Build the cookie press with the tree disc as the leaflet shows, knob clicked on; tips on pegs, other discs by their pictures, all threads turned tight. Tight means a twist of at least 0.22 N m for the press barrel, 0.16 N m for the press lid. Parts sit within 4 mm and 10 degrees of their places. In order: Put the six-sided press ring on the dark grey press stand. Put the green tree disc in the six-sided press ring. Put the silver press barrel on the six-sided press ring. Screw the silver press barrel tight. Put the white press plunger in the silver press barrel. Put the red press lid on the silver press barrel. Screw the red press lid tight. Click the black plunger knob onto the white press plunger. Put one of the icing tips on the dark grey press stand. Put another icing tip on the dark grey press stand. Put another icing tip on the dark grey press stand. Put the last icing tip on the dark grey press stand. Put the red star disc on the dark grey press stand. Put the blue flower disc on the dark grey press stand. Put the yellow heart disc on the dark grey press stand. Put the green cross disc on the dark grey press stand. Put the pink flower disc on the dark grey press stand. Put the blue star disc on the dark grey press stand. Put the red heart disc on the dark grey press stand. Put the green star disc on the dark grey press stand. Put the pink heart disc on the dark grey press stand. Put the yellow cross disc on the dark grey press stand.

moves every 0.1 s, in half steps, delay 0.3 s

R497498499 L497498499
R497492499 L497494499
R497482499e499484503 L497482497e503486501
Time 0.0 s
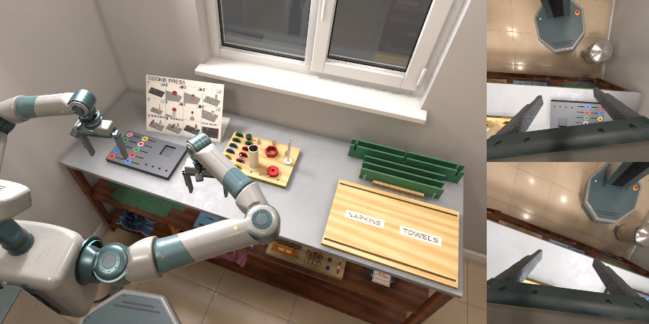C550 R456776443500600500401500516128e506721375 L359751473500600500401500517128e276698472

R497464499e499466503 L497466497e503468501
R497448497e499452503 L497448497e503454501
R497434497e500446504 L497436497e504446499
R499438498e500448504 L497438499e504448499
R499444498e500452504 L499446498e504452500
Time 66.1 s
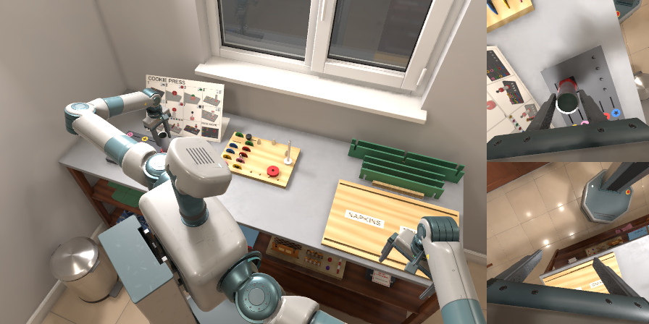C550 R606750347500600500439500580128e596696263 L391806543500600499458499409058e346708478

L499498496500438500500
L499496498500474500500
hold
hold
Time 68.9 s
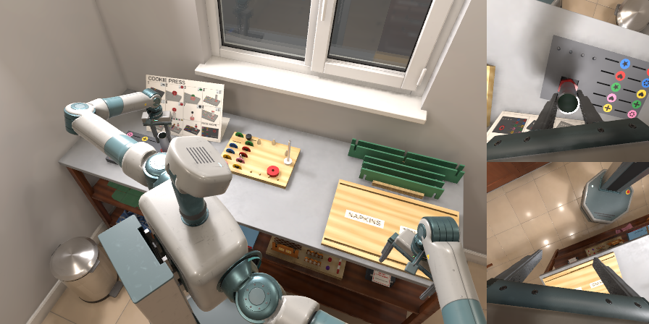C550 R606750347500600500439500580128e596695263 L391806543500600500400500497047e346707478

hold
L497500499499504503515
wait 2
L501496497500502500500
hold
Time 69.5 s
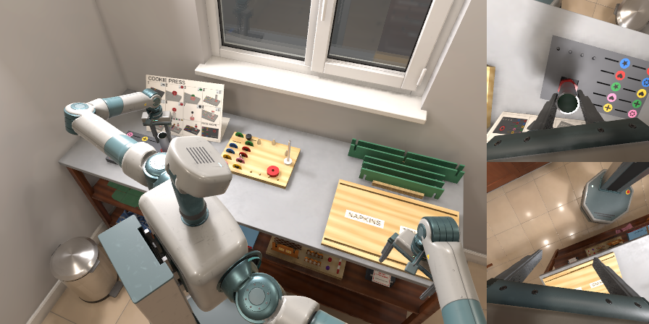C550 R606750347500600500439500580128e596695263 L391806543499600500400499498062e347707478

hold
L499498498
hold
hold
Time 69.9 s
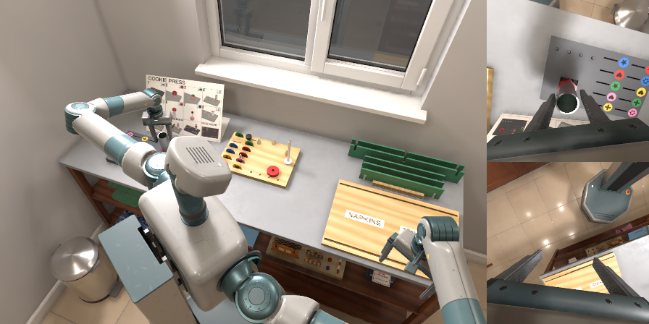C550 R606750347500600500439500580128e596695263 L391806543499600499400499500062e347707478

hold
L499468498
L501436497e487500483
L509402496500498500500e484502480
L523390493500494500497
L558408489500486500500
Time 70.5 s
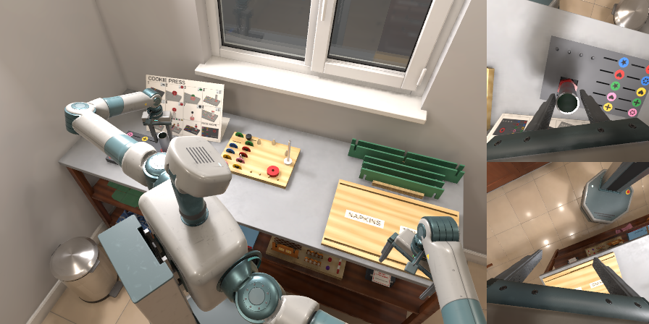C550 R606750347500600500439500580128e596695263 L391804543499600499400499500062e346706477

L592436484500476500500
L621464481500472500500
L631478480500470500496
L631484478499468498500
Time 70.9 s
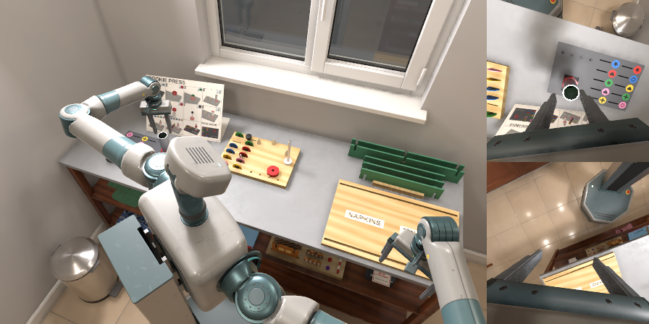C550 R606750346500600500439500580128e596695263 L397787542500600500400500494059e346706477

L631484478499468498497
R499498496 L631484478499468498500
L631484478499468498500
L631484478500468500500
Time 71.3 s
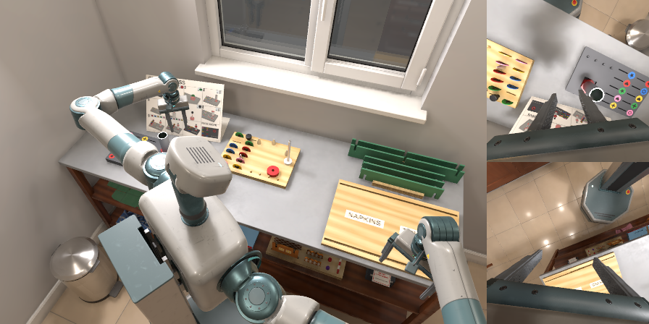C550 R606750347500600500439500580128e596695263 L417783539499600500403499478055e353706485

L633484477500468500495
L633486477500468500500
L631486478499468498500
L629486478501468497500e605500556
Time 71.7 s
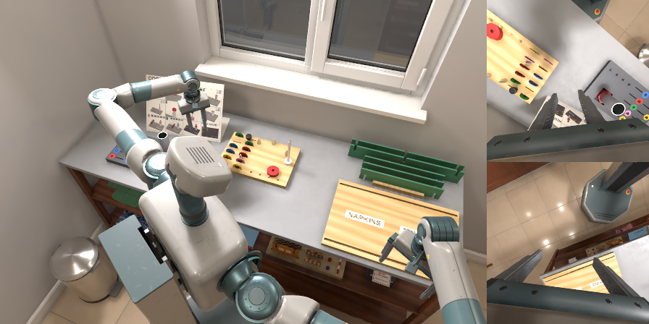C550 R606750347500600500439500579128e596695263 L441781536499600500409499459052e366706497

L629484478501468497495e610496552
L631484478502468499500e615494548
L631484478500468500500e620496546
L631484480500468500500e625496536
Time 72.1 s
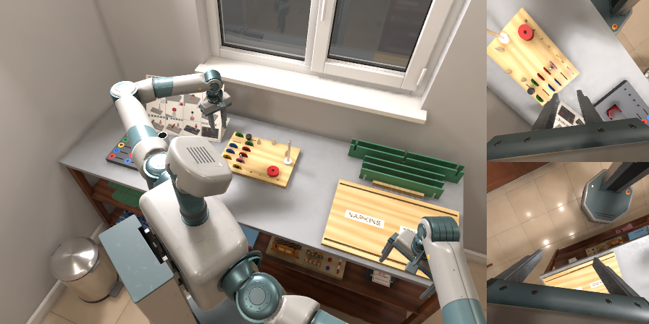C550 R606750347500600500439500579128e596695263 L465778532499600500419499441047e383708508

L631484480501468497495
L631484478501470497500
L629484478501470497500
L629486478502468499500
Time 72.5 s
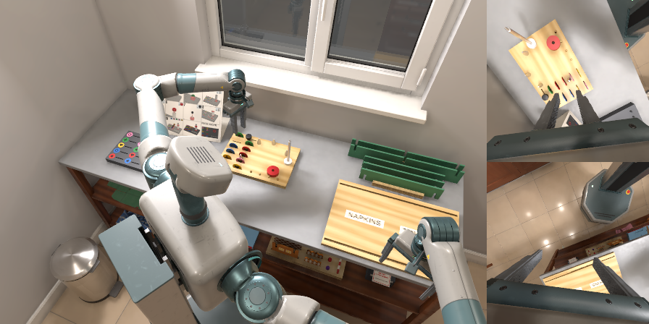C550 R606751347500600500439500580128e596695263 L488776529499600500432499426042e404707516

L631486478502468499495
L631486478502468499500
L627488479501470497500e632492488
L612506480501472497500e616496483
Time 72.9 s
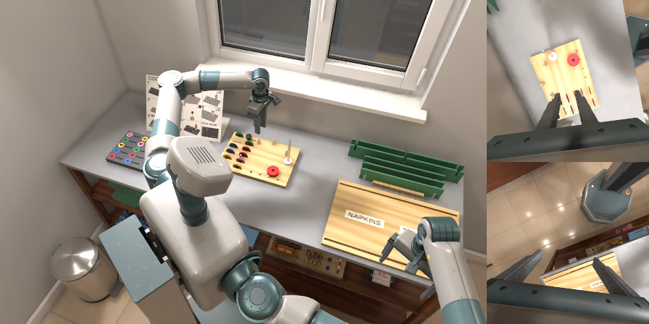C550 R606750346500600500439500580128e596695263 L512774525500600500448500415037e427706519

L592528484501478497500e599510484
L558548490502486499500
L528552496
L506540500
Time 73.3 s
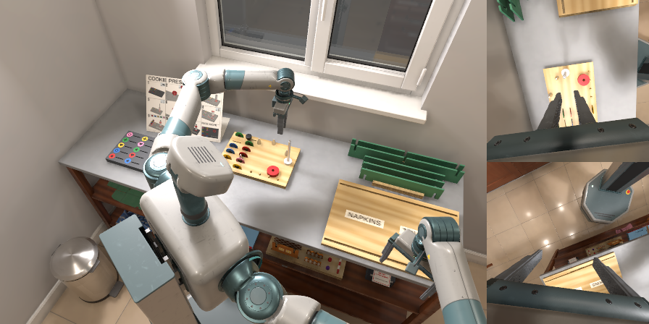C550 R607750346500600500439500580128e596695263 L535772522499600500465500406032e450705518

hold
hold
hold
hold
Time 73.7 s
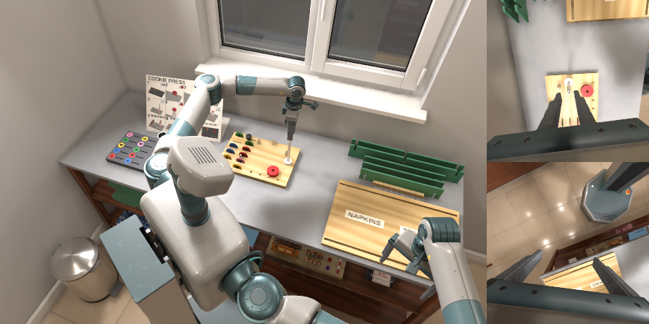C550 R607751346500600500439500580128e596695263 L543781520499600500471500404032e458709516

hold
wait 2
L496500500
hold
hold
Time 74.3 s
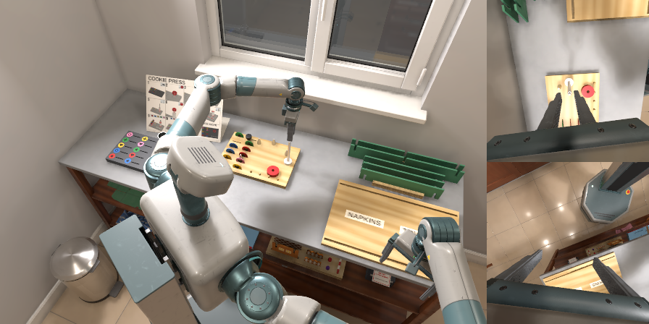C550 R606751346500600500439500580128e596695263 L543782521499600501471500404032e458709516

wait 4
L496502495499498498500
L495510491
L495528493
L497546497
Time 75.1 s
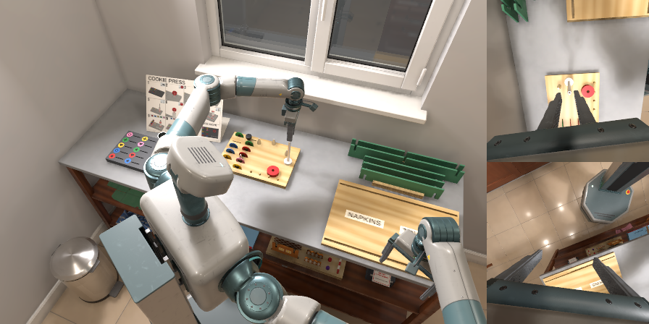C550 R606751346500600500439500580128e596695263 L542782520500600500471500404032e457709516

L497554499
L497552499
L497534499
L497516499
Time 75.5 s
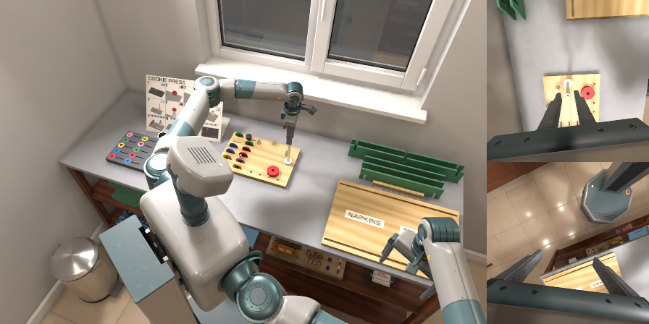C550 R606750346500600500439500580128e596695263 L542789520500600500472500404032e457713516

hold
hold
L497498499500500500468
hold
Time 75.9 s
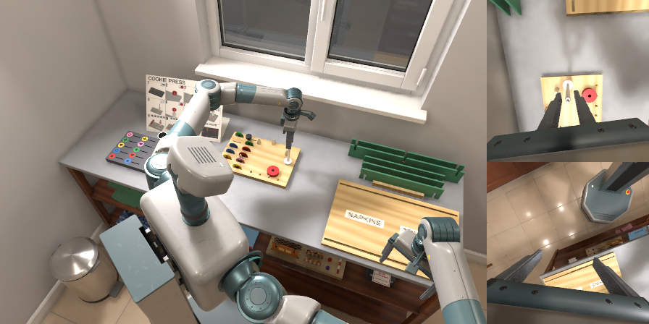C550 R606750346500600500439500580128e596695263 L542794520500600500472500404032e457715516

hold
hold
hold
hold
L494468500
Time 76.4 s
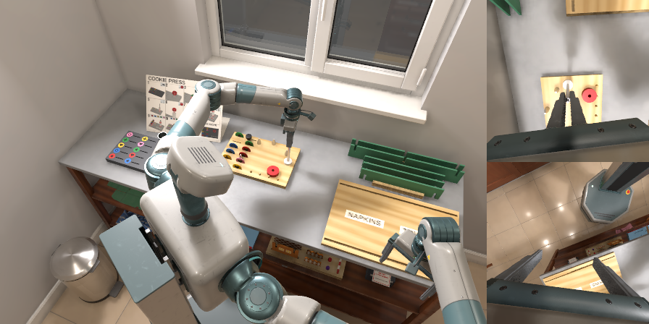C550 R606751346500600500439500580128e596695263 L542794520500600500472500404011e457715516

L484440502499496498500
L452422508499488498500
L414428511500478500500
L385442518500472500500
L370458520498468501500
L366468519498466501500
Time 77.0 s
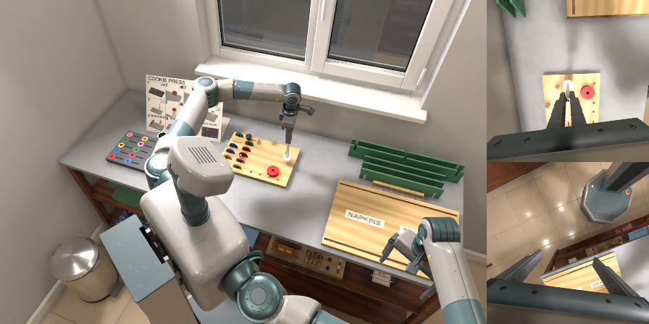C550 R607751346500600500439500579128e596695263 L537784520501600500476501403011e449710518

L364472520498466501500e376484500
L364472520499466503500
L364470520499466503500
L365470517498466501500
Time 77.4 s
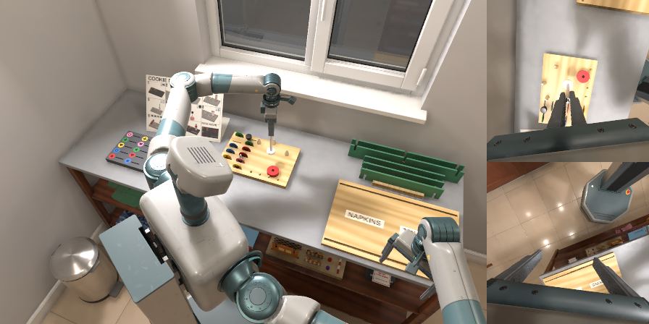C550 R606750346500600500439500580128e596695263 L518777523501600500493501400011e432708519

L366470519498466501500
L366470519498466501500
L366470519501466502500
L366470519501466502500
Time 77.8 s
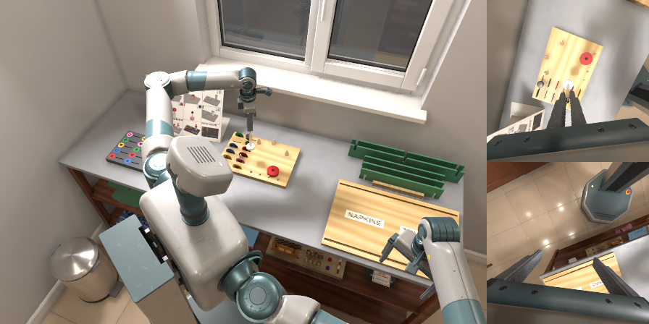C550 R606750346500600500439500580128e596695263 L491772527501600500517500401011e403706516

L366470519501466502500
L366470519498466501500
L365470517498466501500
L365470517500466500500
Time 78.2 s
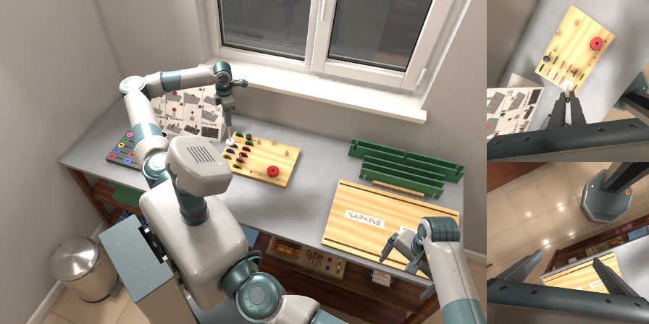C550 R606750347500600500439500580128e596695263 L467767531501600500537500407011e382705508

L366470519501466502500e415508440
L366470519501466502500e424512441
L368470518501466502500e432514440
L368468518501466502500e440514439
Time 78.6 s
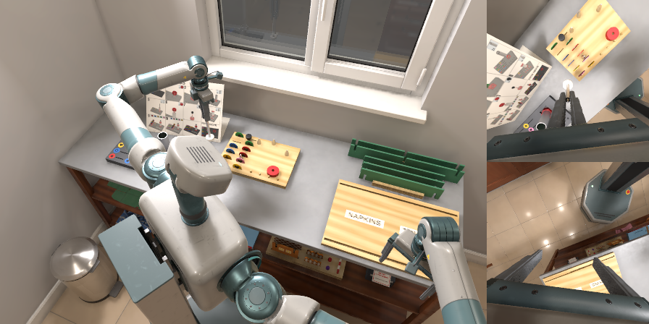C550 R606750347500600500439500580128e596695263 L446762534501600500553499415011e369705499

L368470518501466502500
L368470518500466500500
Re501500504 L369474516500468500500e451482444
L379492514501470502500e455472444
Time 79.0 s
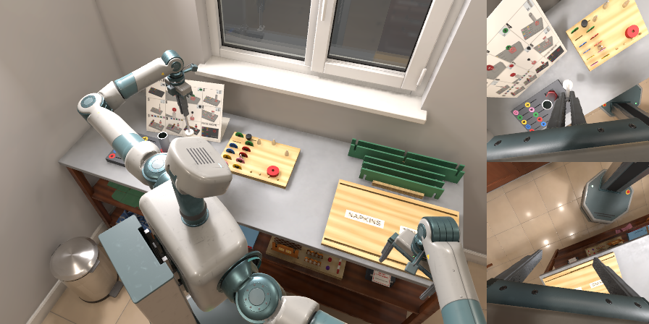C550 R606750347500600500439500580128e596695263 L420756538501600500572500431011e353708486

L396512514501474502500e466472455
L433536509501482502500e478486470
L465548503e487498482
L487538501
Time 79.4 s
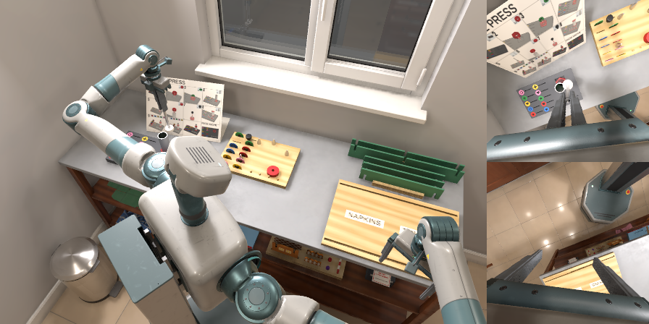C550 R606750347500600500439500580128e596695263 L397754542501600500584499446011e345705476

hold
L499504498
hold
hold
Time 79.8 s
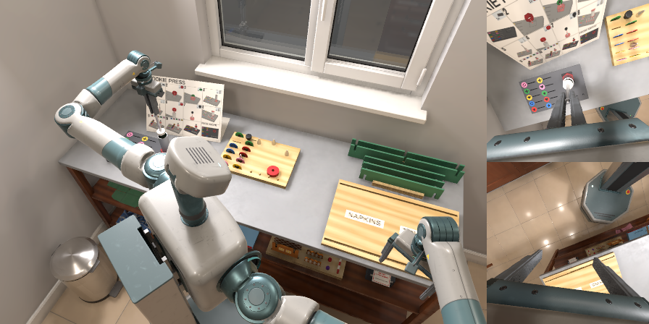C550 R606750347500600500439500580128e596696263 L391761543500600500587500451011e343705473

hold
hold
L500496496
L502496495
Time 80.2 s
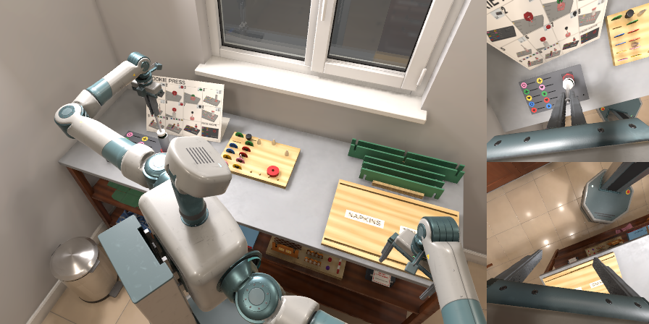C550 R606750347500600500439500579128e596696263 L391762543500600500587500451011e343705473

hold
hold
hold
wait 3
L501500497
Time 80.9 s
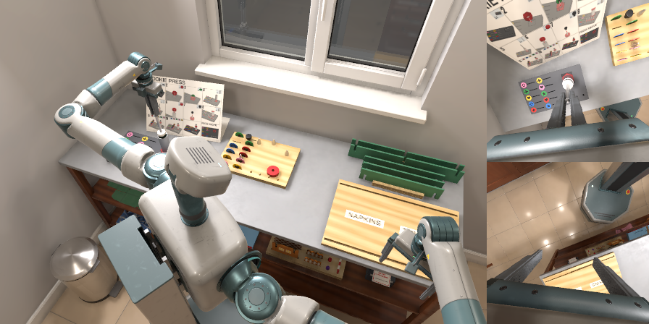C550 R606750347500600500439500580128e596696263 L391761543500600500587500451011e343705473

L501506497
L501516497
L500524496
L501518497
L499508496
L499500498
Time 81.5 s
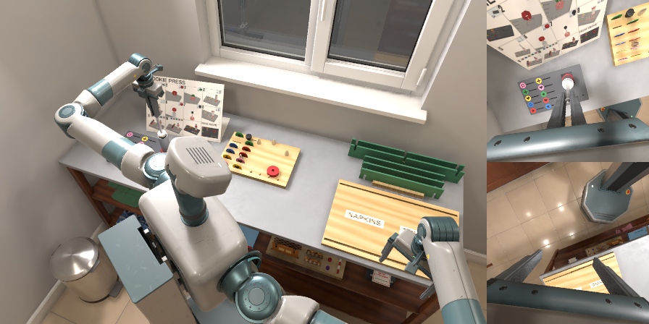C550 R606750347500600500439500580128e596696263 L391763542500600500587500451011e343705473

hold
hold
L499522498
L499548498
L499572496e497510499
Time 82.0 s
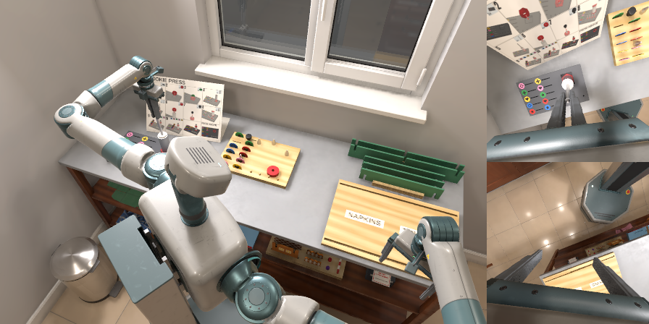C550 R606750347500600500439500580128e596696263 L391766542500600500587500451011e343705473

L499582496
L499588498
L499588498
L499576498
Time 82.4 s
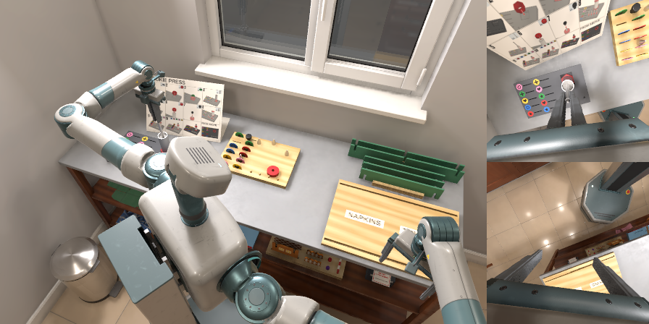C550 R606750347500600500439500580128e596695263 L391773542500600500587500451011e343705473

L499562496e504506509
L499536496e502506506
L499516498e501506504
Le501502502
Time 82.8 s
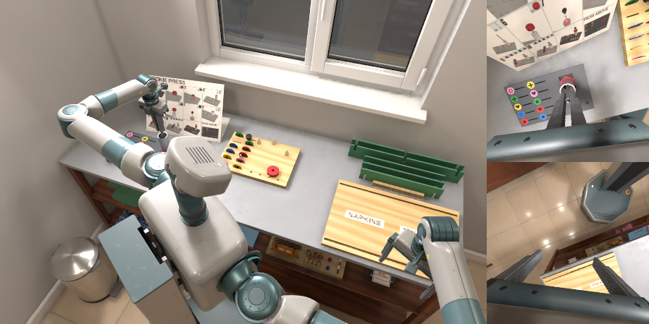C550 R606750347500600500439500580128e596695263 L391789542500600500587500451011e343706474

hold
hold
L499496498500498500515
hold
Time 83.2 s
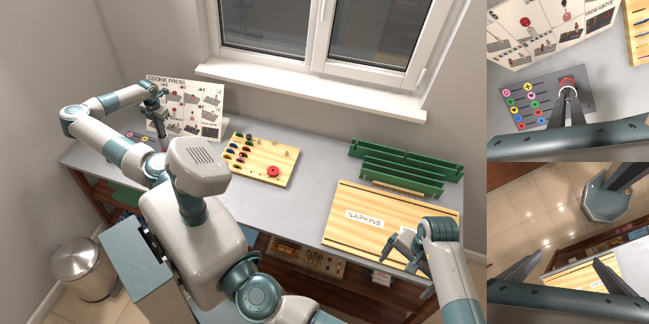C550 R606750347500600500439500580128e596696263 L391794542500600500587500451011e344707474

hold
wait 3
L499470498
L503440497
L514410492500498500500e496498495
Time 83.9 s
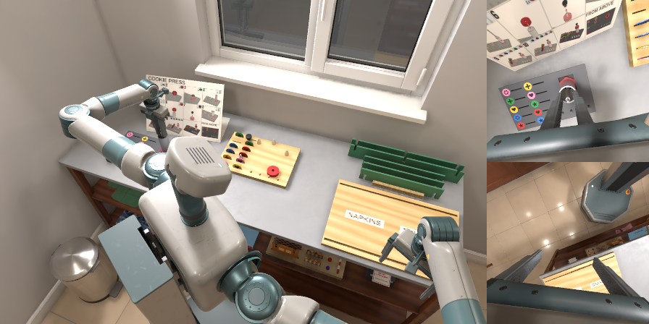C550 R606750347500600500439500580128e596696263 L391794542500600500588500452026e344707474

L534402487500494500505
L567428479500486500500
L597464469500480500504
L617494464498476501500
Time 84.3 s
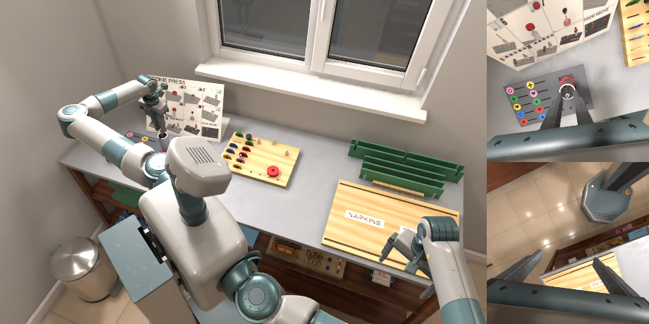C550 R606750347500600500439500580128e596696263 L392785542500600500588500452026e343706473

L624506461498476501504e543506556
L624510461500474500500
L624510459500474500504
L622510460500474500500
